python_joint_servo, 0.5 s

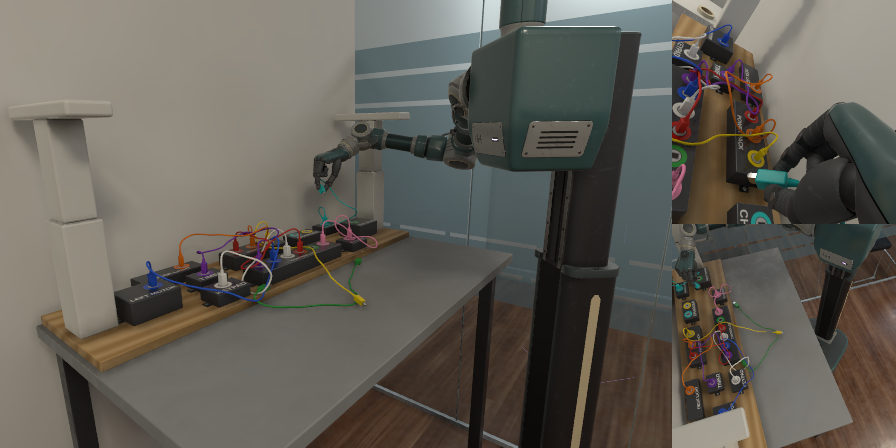R joints -33 59 48 90 110 -65 -57, 402 -512 219, 28 18 -94, 83 45 33, 1, tips 16 36 124, 16 59 125, 6 45 63, -10 43 56, -22 42 51. Torso joints 752. Base. Camera 410 755 402, -4 -97 -23, -100 4 -1
arm.servo_j([-0.582, 1.027, 0.830, 1.578, 1.918, -1.140, -1.001])
arm.gripper.move(0.001)
arm.move_thumb(0.016, 0.036, 0.124)
arm.move_index(0.016, 0.059, 0.125)
arm.move_middle(0.006, 0.045, 0.063)
arm.move_ring(-0.010, 0.043, 0.056)
arm.move_little(-0.022, 0.042, 0.051)
torso.move(0.752)
base.move(0.000, 0.000, 0.000)

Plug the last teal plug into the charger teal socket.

arm.servo_j([-0.205, 1.217, 0.354, 1.375, 1.904, -0.916, -1.335])
arm.gripper.move(0.000)
arm.move_thumb(0.017, 0.052, 0.118)
arm.move_index(0.019, 0.043, 0.119)
arm.move_ring(-0.010, 0.043, 0.055)
arm.move_little(-0.021, 0.042, 0.051)
